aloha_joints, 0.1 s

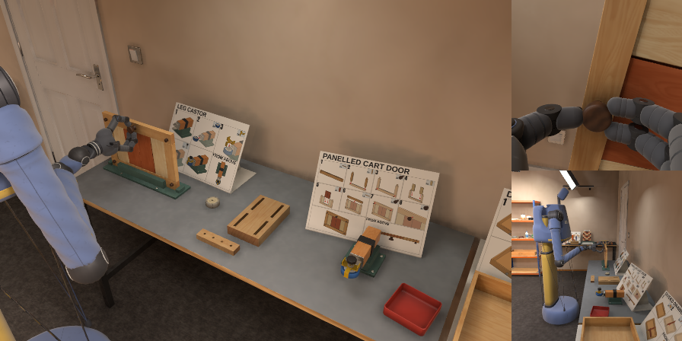R joints 7 15 -68 118 63 -18 161, 640 99 263, 99 15 0, 2 -16 -99, 23, tips 0 -25 159, 15 21 160, -15 20 160. Torso joints 892. Base. Camera -213 -1374 1101, 62 57 -54, 67 -74 -2
[0.119, 0.256, -1.184, 2.056, 1.091, -0.320, 2.818, 0.15, 0.000, -0.025, 0.159, 0.015, 0.021, 0.160, -0.015, 0.020, 0.160, 0.892, 0.000, 0.000, 0.000]

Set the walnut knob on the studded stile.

[0.118, 0.256, -1.182, 2.055, 1.087, -0.317, 2.840, 0.14, 0.000, -0.026, 0.159, 0.015, 0.021, 0.160, -0.015, 0.020, 0.160, 0.892, 0.000, 0.000, 0.000]
